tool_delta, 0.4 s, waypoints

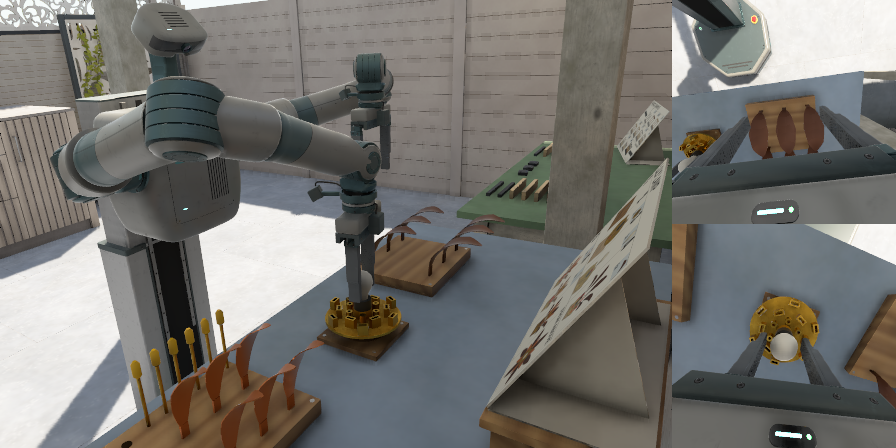R 26 468 902, 0 100 0, 39 0 92, 62. L 79 331 1295, 0 100 0, 54 0 84, 128. Base. Camera 578, -2 34 94, 100 5 0

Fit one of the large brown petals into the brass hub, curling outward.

R502496453500500500500 L472471520500500500445 B500500500
